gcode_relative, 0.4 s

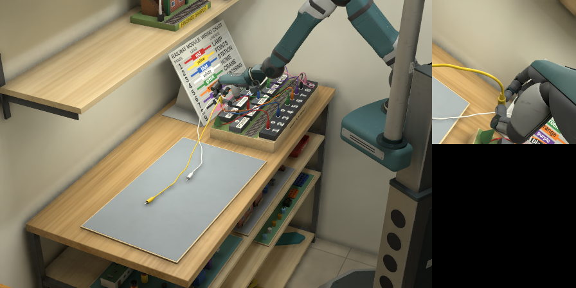R 548 369 992, 24 26 -94, 82 46 34, 2, tips 18 34 107, 19 56 108, 6 45 65. Base. Camera -1200 1541 2102, 71 -47 -52, -55 -84 0

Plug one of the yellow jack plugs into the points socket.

G91 G1 X-5.0 Y-45.8 Z0.6 A12.1 B13.9 C-15.8 S0.0
